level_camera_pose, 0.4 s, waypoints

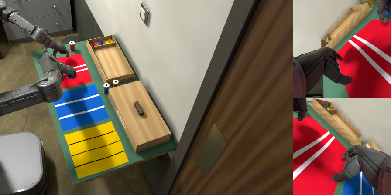R -296 1295 1143, 0 100 0, 92 0 40, 39, tips 12 4 105, 13 74 105, 5 37 62, -8 34 56, -18 33 50. L -366 1296 1306, 0 100 0, -92 0 -40, 39, tips 13 -4 105, 13 -74 105, 5 -37 63, -8 -33 55, -18 -33 50. Base. Camera 1335, 9 78 62, 99 -11 0
R426824536500600500592500540039t500500500i500500500m500500500r500500500l500500500 L409824576500600500408500460039t500500500i500500500m500500500r500500500l500500500 B500500500

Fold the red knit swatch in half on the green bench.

R426831537500600500592500540039 L409832577500600500408500460039l499500500
